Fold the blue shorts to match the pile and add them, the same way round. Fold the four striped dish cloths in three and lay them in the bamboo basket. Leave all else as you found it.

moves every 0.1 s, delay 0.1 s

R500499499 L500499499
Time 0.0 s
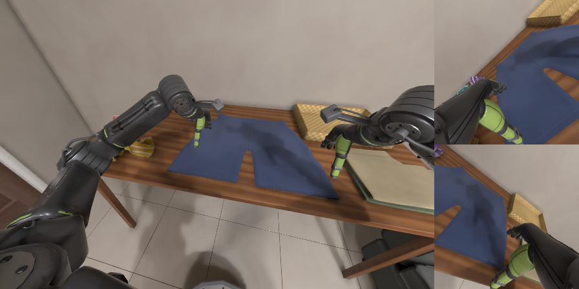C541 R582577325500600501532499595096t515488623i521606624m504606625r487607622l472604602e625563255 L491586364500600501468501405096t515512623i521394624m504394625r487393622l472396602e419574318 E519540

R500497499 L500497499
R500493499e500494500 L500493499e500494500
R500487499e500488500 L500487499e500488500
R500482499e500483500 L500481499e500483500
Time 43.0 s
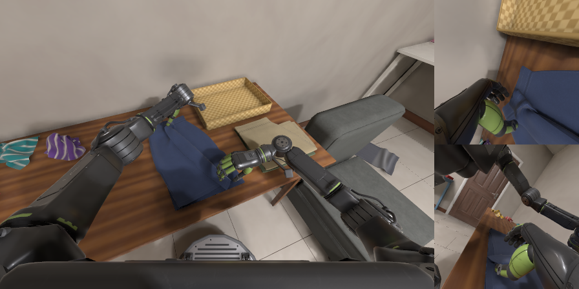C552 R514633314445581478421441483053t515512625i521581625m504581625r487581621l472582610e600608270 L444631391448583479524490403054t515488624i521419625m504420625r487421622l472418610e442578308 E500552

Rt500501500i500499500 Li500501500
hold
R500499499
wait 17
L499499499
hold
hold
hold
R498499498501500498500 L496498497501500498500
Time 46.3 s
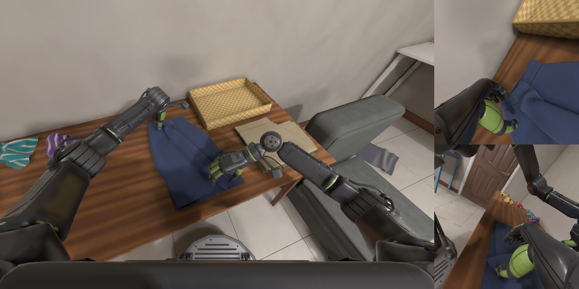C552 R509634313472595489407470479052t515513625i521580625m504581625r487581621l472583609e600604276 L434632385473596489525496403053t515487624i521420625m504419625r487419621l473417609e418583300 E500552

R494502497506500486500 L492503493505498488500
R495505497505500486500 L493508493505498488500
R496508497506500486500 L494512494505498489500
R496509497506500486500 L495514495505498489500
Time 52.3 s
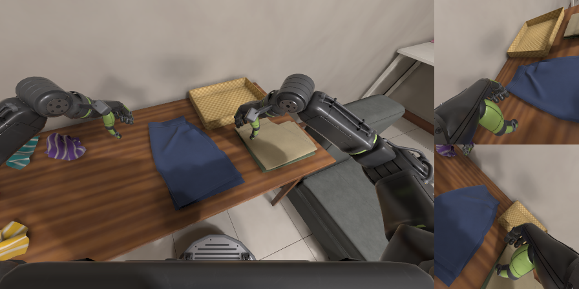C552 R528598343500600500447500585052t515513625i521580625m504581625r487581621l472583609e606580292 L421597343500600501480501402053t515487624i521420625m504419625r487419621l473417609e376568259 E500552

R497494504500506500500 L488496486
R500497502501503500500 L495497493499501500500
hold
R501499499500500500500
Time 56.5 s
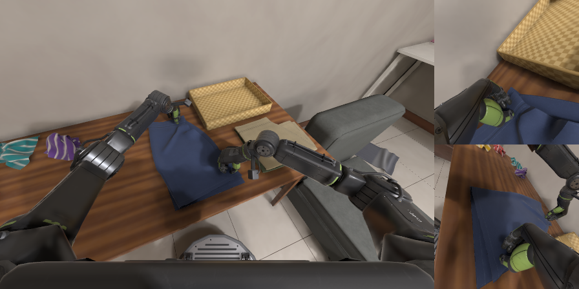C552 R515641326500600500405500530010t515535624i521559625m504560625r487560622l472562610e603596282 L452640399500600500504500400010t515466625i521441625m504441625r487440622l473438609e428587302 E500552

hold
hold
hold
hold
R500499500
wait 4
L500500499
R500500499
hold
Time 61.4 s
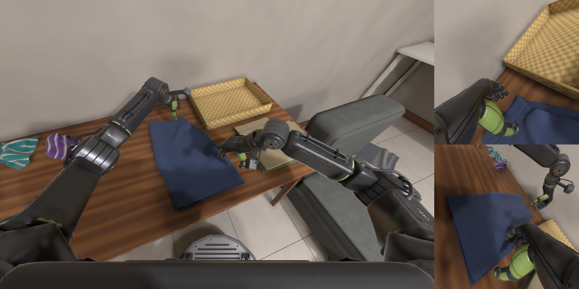C552 R518625330500600500416500554065t515507624i521587625m504587625r487587622l473589609e604593284 L454626399500600501503501400064t515493624i521414626m504414625r487413622l473411609e425583303 E500552

R500492547500514499500 L509494486499501500500
R500495542501512500500 L508496488
R500497531501509500500 L507497491500501500500
R501498517501505500500 L505498494
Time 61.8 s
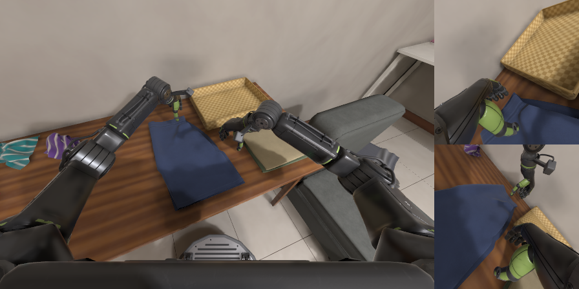C552 R518621349500600499430501571065t515507624i521587625m504587625r487587622l473589609e597591291 L458624394500600500502500400064t515493624i521414626m504414625r487413622l473411609e423585301 E500552

R501498506 L502498497
R500499500
hold
L500499499
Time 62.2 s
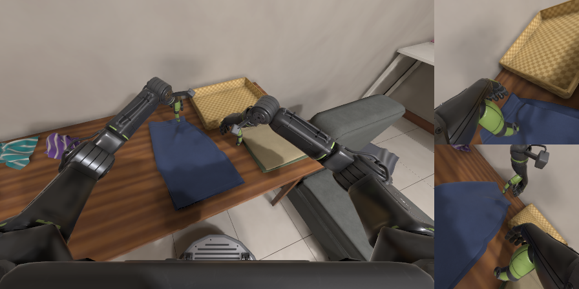C552 R518621354500600500433500574065t515507624i521587625m504587625r487587622l473589609e594590293 L459623392500600501501501400064t515493624i521414626m504414625r487413622l473411609e422585301 E500552

hold
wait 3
B496500504
B484500514
R500499497 B468500528
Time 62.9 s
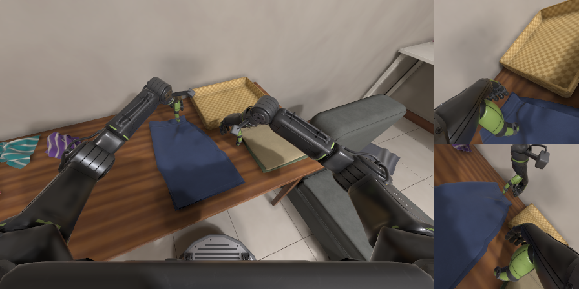C552 R518622354500600500433500574065t515507624i521587625m504587625r487587622l473589609e595590292 L459624392500600500501500400064t515493624i521414626m504414625r487413622l473411609e423585300 E500552

B455499540
B447499547
B447499547
R501500502 B453499542
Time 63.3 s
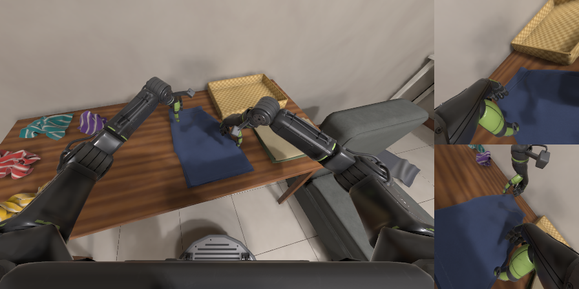C552 R518621353500600500433500574065t515507624i521587625m504587625r487587622l473589609e597591294 L459623392500600501501501400064t515493624i521414626m504414625r487413622l473411609e423585305 E500552

B464499533
B480500519
hold
hold
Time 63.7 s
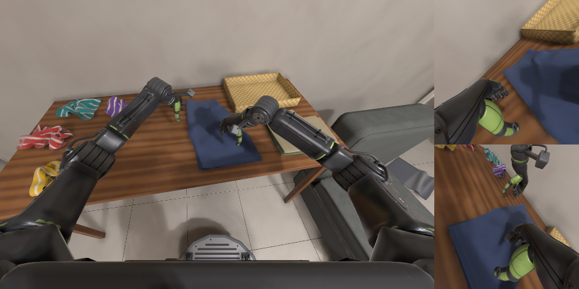C552 R518621355500600501433500574065t515507624i521587625m504587625r487587622l473589609e594591295 L459623394500600501501501400064t515493624i521414626m504414625r487413622l473411609e423585303 E500552

hold
hold
hold
hold
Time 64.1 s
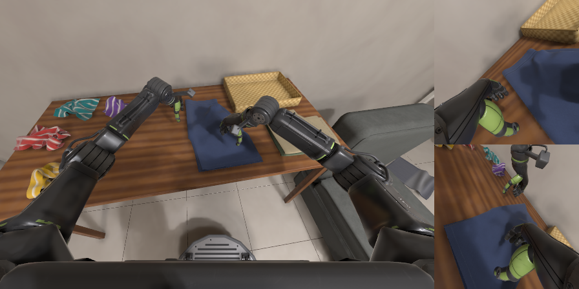C552 R518622354500600500433500574065t515507624i521587625m504587625r487587622l473589609e594590292 L459624392500600500501500400064t515493624i521414626m504414625r487413622l473411609e423585300 E500552

hold
hold
hold
hold
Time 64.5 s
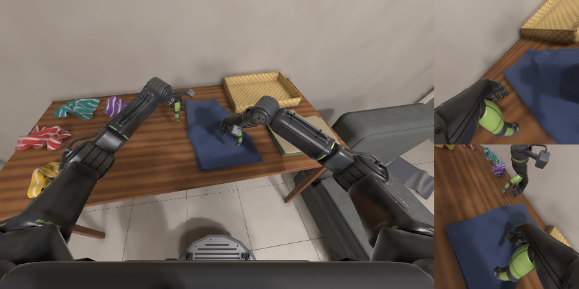C552 R518622354500600500433500574065t515507624i521587625m504587625r487587622l473589609e595590293 L459624392500600500501500400064t515493624i521414626m504414625r487413622l473411609e422585301 E500552

R501499506500501500500 L504498496
R503499516500503501500 L508499493500500499500
R505500529499505502500 L515500489500501498500
R507502539499507502500 L520501486500501497500
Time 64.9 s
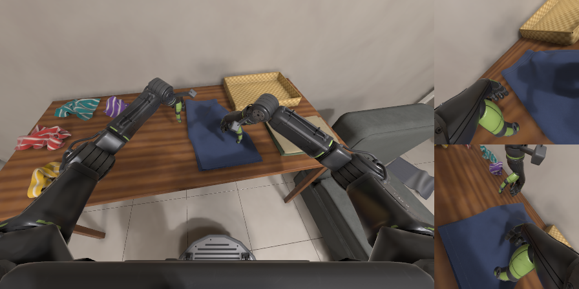C552 R519622359499600499435500576065t515507624i521587625m504587625r487587622l473589609e593590294 L461624391501600501501500400064t515493624i521414626m504414625r487413622l473411609e423586300 E500552

R508503542499508502500 L522502485500501497500
R507504540498509502500 L521503485500501497500
R506505536499509502500 L519504486499501497500
R506507531499509502500 L517505488499501497500
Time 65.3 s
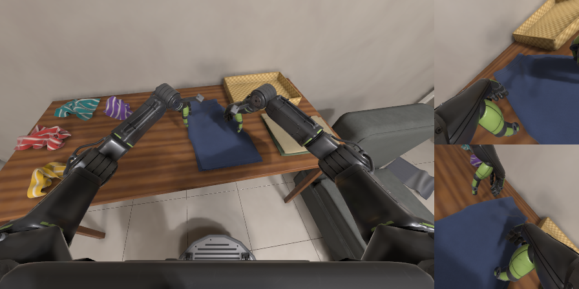C552 R522624377495600496445501583065t515507624i521587625m504587625r487587622l473589609e586587299 L470625385505600501499501400064t515493624i521414626m504414625r487413622l473411609e423590298 E500552

R505509525499509503500 L514506490500501497500
R504510520499509503500 L511507492500501497500
R503511514500509502500 L506509494500501497500
R502513508500509502500 L504511496500501497500
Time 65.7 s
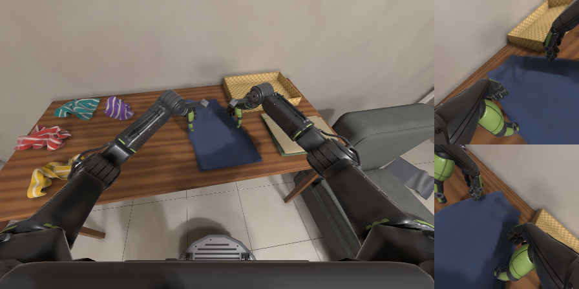C552 R523628387491599495456501590065t515507624i521587625m504587625r487587622l473589609e578586303 L476629381510600500498500400064t515493624i521414626m504414625r487413622l473411609e424593297 E500552

R501519502 L502516497
R500522500500502500500 L501522498500500499500
R500520499 L500520499
R500513498 L500514499
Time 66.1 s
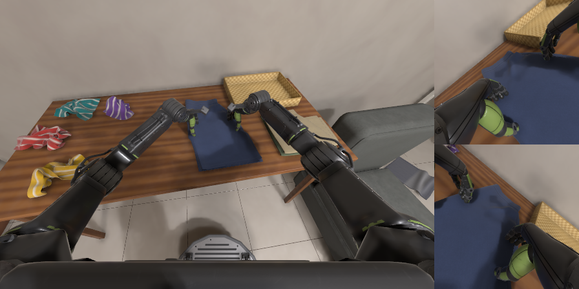C552 R524637389489599494462501592065t515507624i521587625m504587625r487587622l473589609e575588302 L477637380512599500497500400064t515493624i521414626m504414625r487413622l473411609e425596295 E500552

R500506498 L500506499
hold
hold
hold
R500499499 L500499499
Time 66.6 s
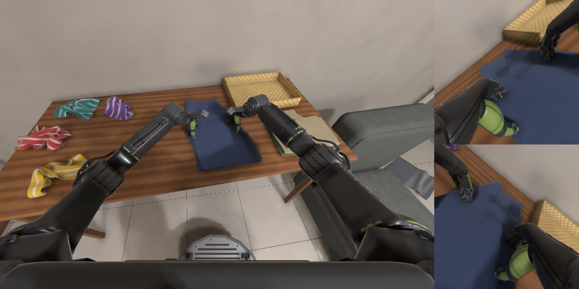C552 R524639389489599495462501592065t515507624i521587625m504587625r487587622l473589609e574590302 L477639380512599500497500400064t515493624i521414626m504414625r487413622l473411609e425598294 E500552

R500500499 L500501499
R500502499 L500503499
R500504499 L500504499
R501505499 L500504499
R501504498 L500504499
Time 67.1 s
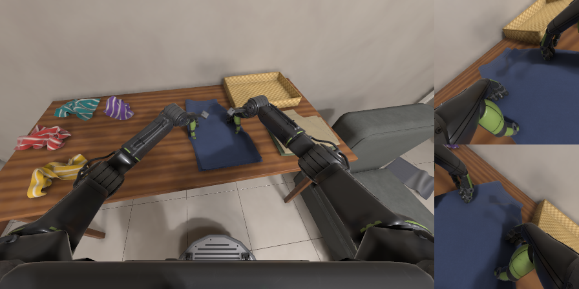C552 R524641389489599495462501592065t515507624i521587625m504587625r487587622l473589609e573590302 L477641381512599500497500400064t515493624i521414626m504414625r487413622l473411609e425598293 E500552

R501504498 L500503499
R500498499 L500497499
R500498499m500500501
L500498500
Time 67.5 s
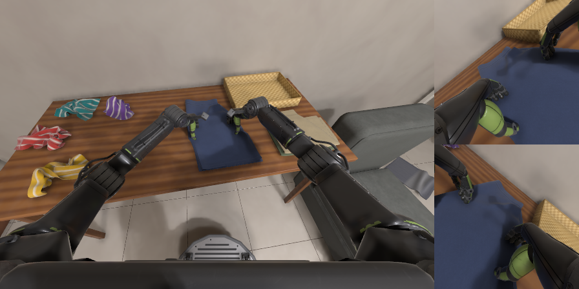C552 R524641390489599495462500592065t515507624i521587625m504587625r487587622l473589609e573590302 L477642381512599500497500400064t515493624i521414626m504414625r487413622l473411609e426598293 E500552

hold
hold
hold
R501500498 L500499499
R500501498 L500501499
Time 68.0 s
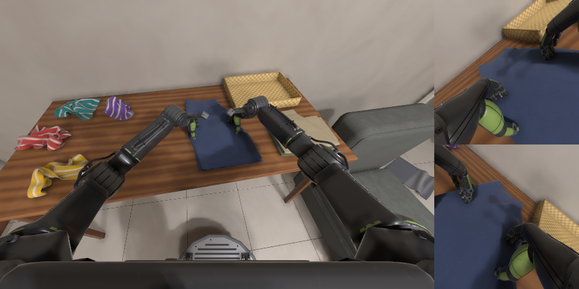C552 R524641389489599495462500592064t515507624i521587625m504586625r487587622l473589609e573590302 L477641381512599500497500400064t515493624i521414626m504414625r487413622l473411609e426598293 E500552

R500502498 L501502499
R500503498 L501503499
L501503499
R500503498 L501503499
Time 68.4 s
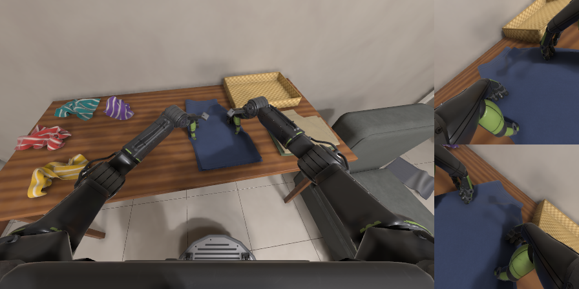C552 R524641390489599496462500592065t515507624i521587625m504587625r487587622l473589609e573590302 L477642381512599500497501400064t515493624i521414626m504414625r487413622l473411609e426599293 E500552

Lm500499500
R500504498 L501503498
Rm500500501 L500504498r501500500
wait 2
Lm500498501
L501503499r500499500
Lm501498502
Rt499500500
